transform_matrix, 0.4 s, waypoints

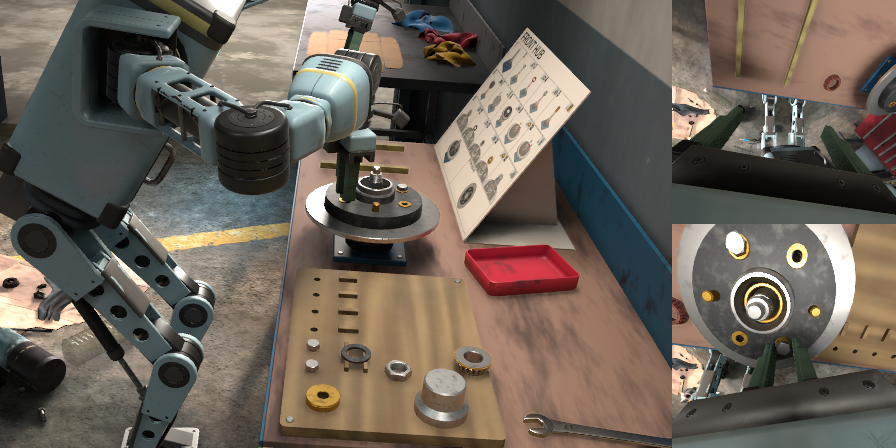R 414 -244 107, 0 0 -100, 35 -94 0, 24. L 419 226 209, -24 -27 -93, 5 -96 27, 110. Base. Camera 346 -1474 654, 4 89 -45, 100 -1 7
right matrix: 0.936 0.351 0.003 0.414 0.351 -0.936 0.003 -0.244 0.003 -0.002 -1.000 0.107; gripper: 0.024
left matrix: 0.970 0.053 -0.238 0.419 -0.015 -0.961 -0.275 0.226 -0.244 0.270 -0.932 0.209; gripper: 0.110
base: 0.000 0.000 0.000

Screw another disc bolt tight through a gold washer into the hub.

right matrix: 0.935 0.354 0.003 0.414 0.354 -0.935 0.002 -0.244 0.004 -0.001 -1.000 0.107; gripper: 0.000
left matrix: 0.970 0.053 -0.238 0.419 -0.015 -0.961 -0.275 0.226 -0.243 0.270 -0.932 0.209
